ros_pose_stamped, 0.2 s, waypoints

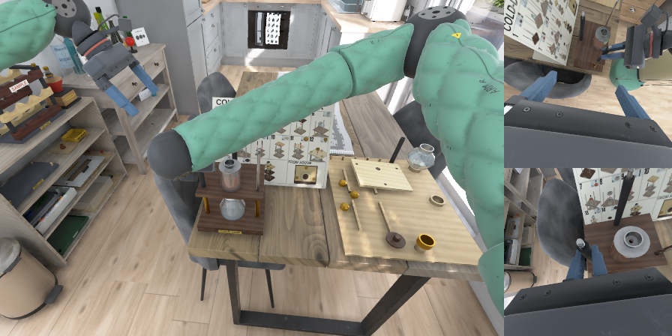R 655 86 229, 71 -8 -70, -11 -99 0, 15. L 737 205 379, -10 -52 -85, -98 19 0, 110. Base. Camera 148 -4 652, 75 -7 -66, -9 -100 0
right_pose: {position: {x: 0.6552, y: 0.0857, z: 0.2287}, orientation: {x: 0.922, y: -0.051, z: 0.384, w: 0.021}}
right_gripper: {position: 0.0148}
left_pose: {position: {x: 0.7371, y: 0.2051, z: 0.3786}, orientation: {x: 0.613, y: -0.740, z: 0.174, w: 0.215}}
left_gripper: {position: 0.1100}
base: {forward: 0.0000, left: 0.0000, turn_left: 0.000}

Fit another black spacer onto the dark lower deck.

right_pose: {position: {x: 0.6551, y: 0.0857, z: 0.2243}, orientation: {x: 0.922, y: -0.051, z: 0.383, w: 0.021}}
right_gripper: {position: 0.0298}
left_pose: {position: {x: 0.7367, y: 0.2052, z: 0.3787}, orientation: {x: 0.613, y: -0.741, z: 0.174, w: 0.214}}
